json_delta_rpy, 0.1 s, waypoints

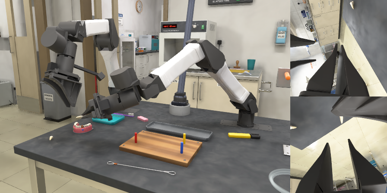R 500 -236 145, 42 7 -90, 36 90 24, 31. L 477 -203 100, 37 -87 -34, 18 43 -88, 6. Camera 1102 282 348, -90 -38 -23, -39 92 0

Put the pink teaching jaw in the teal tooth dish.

{"right": {"position": {"x": -68.4, "y": -18.1, "z": 0.0}, "rotation": {"roll": -8.3, "pitch": -11.7, "yaw": 10.0}}, "left": {"position": {"x": -15.6, "y": 36.8, "z": 20.0}, "rotation": {"roll": 4.7, "pitch": 14.3, "yaw": 1.4}, "grip": 0.03}}
